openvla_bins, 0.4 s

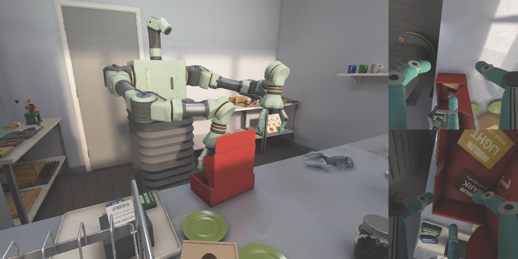R 61 151 763, -18 95 24, 25 28 -93, 73, tips 0 -44 146, 39 22 146, -39 22 146. L 328 -7 855, -6 97 24, 90 16 -40, 85, tips 0 50 147, 44 -25 146, -43 -25 147. Base. Camera 1238, -2 -96 -27

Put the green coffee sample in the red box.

84 127 118 130 107 115 143 128 125 128 130 130 128 126 130 128 128 128 128 128 128 128 152 128 128 128 128 128 128 128 128 128 128 128 128
